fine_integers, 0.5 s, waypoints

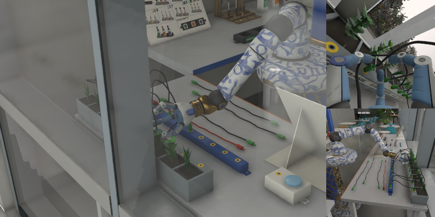R 793 48 122, 97 -21 -14, -12 -86 49, 39, tips 0 -29 134, 24 14 132, -22 13 133. Base. Camera 1644 1355 1013, -50 -73 -47, -81 59 -5
79288,4786,12240,20455,3140,16743,3865,0,-2877,13384,2396,1373,13186,-2231,1252,13256,0,0,0

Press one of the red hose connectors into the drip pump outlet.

79292,4773,12193,20450,3143,16745,3640,0,-2610,13271,2259,1264,13268,-2330,1330,13285,-17,8,2
